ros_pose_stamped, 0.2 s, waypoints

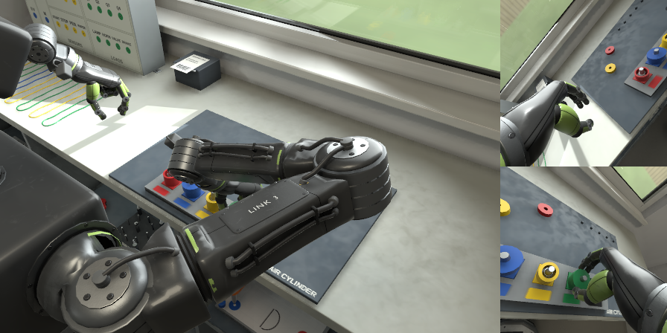R 407 -74 62, 0 1 -100, 96 -27 0, 37, tips 17 21 124, 24 72 125, 6 73 125, -10 43 56, -22 41 51. L 408 321 158, -2 0 -100, -94 34 1, 31, tips 15 -24 124, 24 -70 125, 6 -70 125, -10 -40 66, -21 -39 60. Base. Camera -62 -485 709, 59 48 -65, 61 -79 -2
right_pose: {position: {x: 0.4072, y: -0.0735, z: 0.0624}, orientation: {x: -0.796, y: -0.605, z: -0.002, w: 0.004}}
right_gripper: {position: 0.0372}
right_thumb: {thumb_x: 0.0165, thumb_y: 0.0206, thumb_z: 0.1241}
right_index: {index_x: 0.0239, index_y: 0.0723, index_z: 0.1250}
right_middle: {middle_x: 0.0057, middle_y: 0.0734, middle_z: 0.1251}
right_ring: {ring_x: -0.0100, ring_y: 0.0434, ring_z: 0.0558}
right_little: {little_x: -0.0215, little_y: 0.0414, little_z: 0.0513}
left_pose: {position: {x: 0.4083, y: 0.3212, z: 0.1580}, orientation: {x: 0.574, y: -0.819, z: -0.003, w: 0.007}}
left_gripper: {position: 0.0306}
left_thumb: {thumb_x: 0.0147, thumb_y: -0.0242, thumb_z: 0.1244}
left_index: {index_x: 0.0241, index_y: -0.0698, index_z: 0.1255}
left_middle: {middle_x: 0.0064, middle_y: -0.0698, middle_z: 0.1248}
left_ring: {ring_x: -0.0097, ring_y: -0.0403, ring_z: 0.0659}
left_little: {little_x: -0.0213, little_y: -0.0386, little_z: 0.0598}
base: {forward: 0.0000, left: 0.0000, turn_left: 0.000}

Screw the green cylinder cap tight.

right_pose: {position: {x: 0.4050, y: -0.0751, z: 0.0605}, orientation: {x: -0.839, y: -0.544, z: 0.003, w: 0.000}}
right_gripper: {position: 0.0227}
right_thumb: {thumb_x: 0.0166, thumb_y: 0.0363, thumb_z: 0.1209}
right_index: {index_x: 0.0227, index_y: 0.0631, index_z: 0.1231}
right_middle: {middle_x: 0.0061, middle_y: 0.0633, middle_z: 0.1222}
right_ring: {ring_x: -0.0101, ring_y: 0.0437, ring_z: 0.0555}
right_little: {little_x: -0.0211, little_y: 0.0414, little_z: 0.0514}
left_pose: {position: {x: 0.4081, y: 0.3204, z: 0.1584}, orientation: {x: 0.574, y: -0.819, z: -0.004, w: 0.006}}
left_thumb: {thumb_x: 0.0147, thumb_y: -0.0238, thumb_z: 0.1243}
left_middle: {middle_x: 0.0063, middle_y: -0.0697, middle_z: 0.1247}
left_little: {little_x: -0.0210, little_y: -0.0391, little_z: 0.0594}
base: {forward: 0.0001, left: -0.0001, turn_left: 0.000}
